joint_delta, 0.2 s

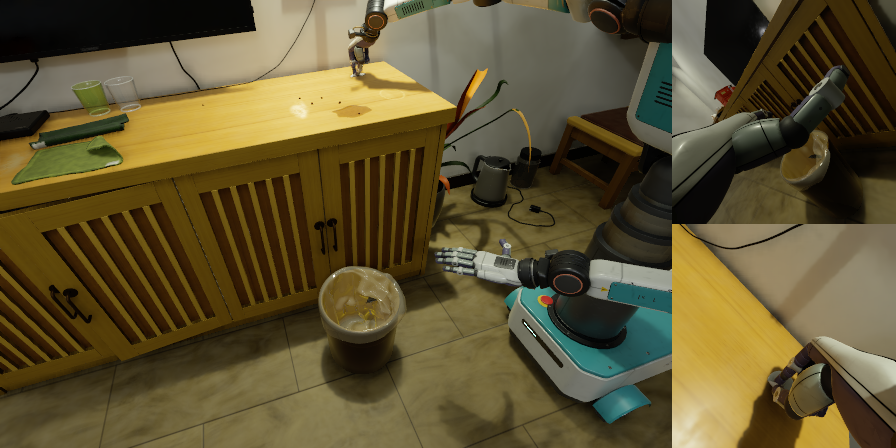R joints -33 96 20 51 78 -49 58, 389 -852 741, 0 0 -100, 17 -99 0, 0, tips 18 43 120, 21 56 121, 5 30 83, -8 25 77, -19 29 76. L joints 6 19 -49 97 3 -17 5, 378 -84 449, 29 -31 -90, -60 67 -43, 93, tips 117 -34 41, 26 -137 95, 4 -146 101, -17 -139 95, -39 -121 81. Torso joints 208. Camera 819 376 1120, -19 -75 -64, -95 29 -6

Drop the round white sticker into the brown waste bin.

R495502500498505503500500t500507497i500498499m500499500r500500501l503500498 L500500500500500500500501t500500500i500500500m500500500r500500500l500500500
